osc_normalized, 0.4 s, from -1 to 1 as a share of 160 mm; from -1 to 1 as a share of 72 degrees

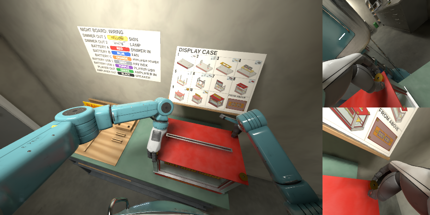R 431 -384 290, 0 0 -100, 65 -76 0, 24, tips 14 25 124, 21 65 126, 3 61 125. L 326 31 293, 0 0 -100, 98 -22 0, 24, tips 15 -25 125, 22 -65 126, 3 -64 125. Base. Head 0 45. Camera 96 0 805, 71 0 -70, 0 -100 0

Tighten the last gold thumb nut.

[0.005, 0.001, -0.002, -0.001, 0.001, 0.466, 0.29, 0.004, -0.036, 0.001, 0.001, 0.041, 0.001, -0.002, 0.065, 0.003, -0.006, -0.004, 0.001, 0.003, -0.001, 0.462, 0.27, -0.001, 0.038, 0.001, -0.005, -0.057, -0.005, -0.001, -0.043, 0.001, 0.000, 0.000, 0.000, 0.000, 0.000]
